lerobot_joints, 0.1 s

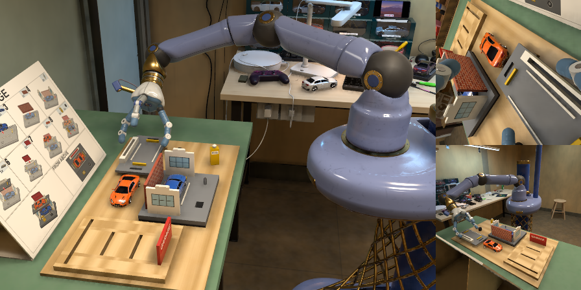R joints 58 80 56 54 -2 75 76, 621 -177 82, 26 78 -57, -18 -54 -82, 116, tips 0 -66 146, 57 33 147, -57 33 147. Torso joints 540. Base. Camera 610 977 684, -14 -86 -49, -99 16 0
{"j1.pos": 58.4, "j2.pos": 79.7, "j3.pos": 55.6, "j4.pos": 53.6, "j5.pos": -1.9, "j6.pos": 74.7, "j7.pos": 75.9, "grip.pos": 81, "thumb_x.pos": 0.0, "thumb_y.pos": -65.7, "thumb_z.pos": 146.5, "index_x.pos": 57.1, "index_y.pos": 32.5, "index_z.pos": 146.9, "middle_x.pos": -57.0, "middle_y.pos": 33.0, "middle_z.pos": 146.9, "t1.pos": 539.6, "forward.pos": 0.0, "left.pos": 0.0, "turn_left.pos": 0.0}

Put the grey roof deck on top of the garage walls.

{"j1.pos": 57.8, "j2.pos": 81.1, "j3.pos": 54.6, "j4.pos": 54.0, "j5.pos": -2.2, "j6.pos": 72.8, "j7.pos": 74.8, "grip.pos": 81, "thumb_x.pos": 0.0, "thumb_y.pos": -65.9, "thumb_z.pos": 146.4, "index_x.pos": 57.4, "index_y.pos": 32.6, "index_z.pos": 146.9, "middle_x.pos": -56.7, "middle_y.pos": 33.4, "middle_z.pos": 146.8, "t1.pos": 539.6, "forward.pos": 0.0, "left.pos": -0.1, "turn_left.pos": 0.0}
